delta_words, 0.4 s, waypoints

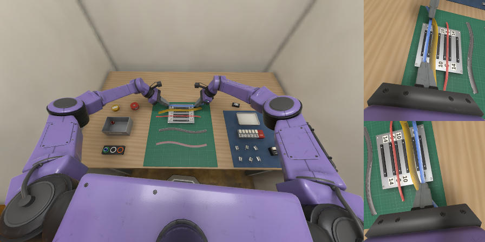R 101 642 498, -46 89 0, 1 0 100, 0. L -100 634 499, 67 74 -1, -1 0 -100, 0. Base. Head 5 60. Camera 682, 0 86 50, 100 0 0

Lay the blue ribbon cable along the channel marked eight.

R left 7 down 9 tipright 1 L left 7 down 12 tipaway 0 open 3 B500500500 E500500
